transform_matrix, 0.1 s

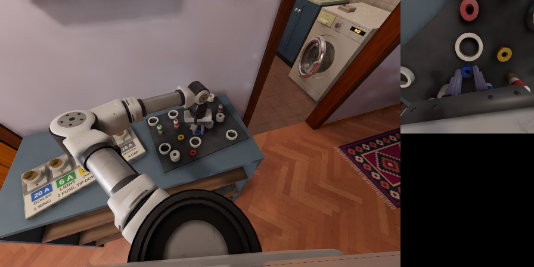R 694 -23 827, 0 1 -100, 0 100 1, 27. Base. Camera 244 -5 1419, 60 -4 -80, -6 -100 0
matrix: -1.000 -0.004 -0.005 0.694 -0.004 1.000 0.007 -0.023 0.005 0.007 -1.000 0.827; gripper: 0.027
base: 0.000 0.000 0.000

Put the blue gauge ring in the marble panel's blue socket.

matrix: -1.000 -0.004 -0.004 0.694 -0.004 1.000 0.008 -0.023 0.004 0.008 -1.000 0.831; gripper: 0.018
